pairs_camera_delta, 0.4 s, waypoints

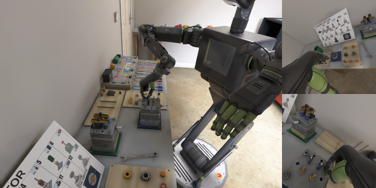R 30 13 907, -3 92 40, -100 -2 -3, 1, tips 15 36 124, 16 59 125, 7 44 64, -10 41 57, -22 41 52. L 252 78 451, -2 83 56, 90 -23 36, 96, tips 15 12 123, 21 -106 124, 4 -106 125, -13 -107 122, -28 -104 102. Base. Camera 652, 2 -83 -56

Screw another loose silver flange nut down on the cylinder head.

R: position x=+2 y=+1 z=-1 rotation rx=+0.0 ry=+27.6 rz=+18.9 grip=-1 thumb thumb_x=+2 thumb_y=+11 thumb_z=-3 index index_x=+2 index_y=-13 index_z=-5 middle middle_x=+0 middle_y=+1 middle_z=-1 ring ring_x=-1 ring_y=+3 ring_z=-2 little little_x=+0 little_y=+1 little_z=-1 | L: position x=+0 y=+1 z=+0 rotation rx=+0.1 ry=+0.0 rz=+0.0 | base forward=+0 left=+0 turn_left=+0.0
